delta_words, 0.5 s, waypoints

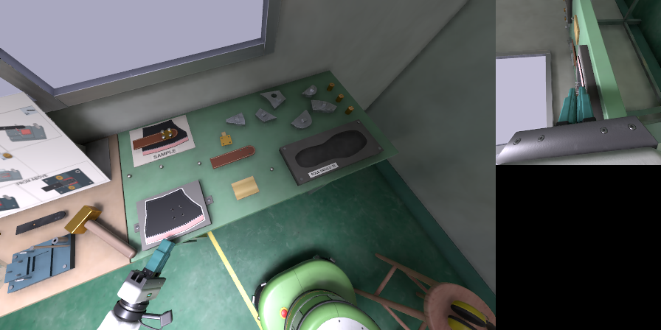R -224 511 -26, 35 15 92, 7 98 -19, 6. Base. Head -22 67. Camera 552, 0 92 39, 100 0 0

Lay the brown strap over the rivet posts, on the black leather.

R right 11 up 40 away 19 tipnear 15 ccw 5 tipleft 1 open 47 B500500500 E500500
